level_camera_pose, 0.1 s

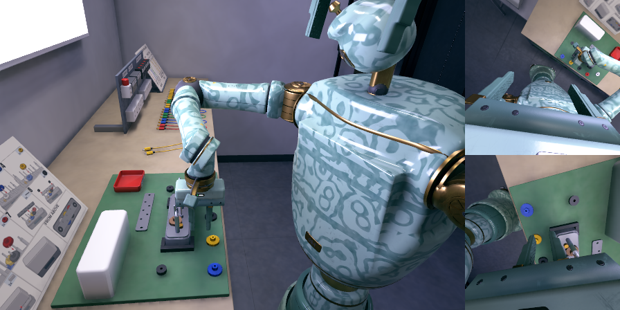R -60 503 552, -1 100 -1, -99 -1 -10, 28. L 142 36 383, -15 99 -7, -44 0 90, 110. Base. Camera 631, 2 48 88, 100 -4 0
R485626388499600499401499490028 L535509346485599493456500590110 B500500500

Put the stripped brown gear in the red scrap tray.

R477622397499600499401499490028
